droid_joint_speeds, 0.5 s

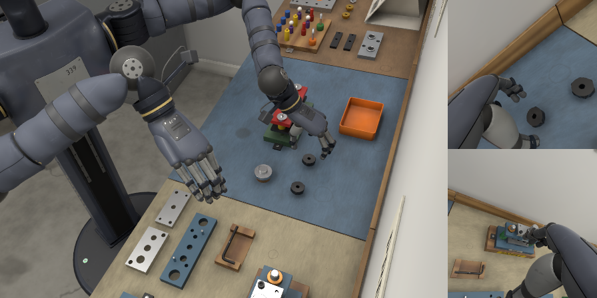R joints 103 10 -75 85 -115 97 -110, 574 37 312, 0 0 -100, 100 0 0, 96, tips 15 -12 123, 21 106 124, 4 106 125, -13 107 122, -28 104 102. L joints 93 71 -108 106 50 -59 73, 555 394 57, 0 0 -100, -93 -38 0, 64, tips 15 -8 125, 24 -86 125, 7 -87 125, -10 -40 64, -22 -39 57. Torso joints 713. Camera 1002 -218 915, -54 40 -74, 68 73 -10

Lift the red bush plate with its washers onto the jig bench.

[0.00, 0.00, 0.00, 0.00, 0.00, 0.00, 0.00, 0.00, 0.000, 0.000, 0.000, 0.000, 0.000, 0.000, 0.000, 0.000, 0.000, 0.000, 0.000, 0.000, 0.000, 0.000, 0.000, 0.21, 0.53, 0.20, 0.39, 0.22, -0.25, -0.38, 0.31, 0.000, 0.000, 0.000, 0.000, 0.000, 0.000, 0.000, 0.000, 0.000, 0.000, -0.001, 0.002, 0.001, 0.000, 0.004, 0.000]
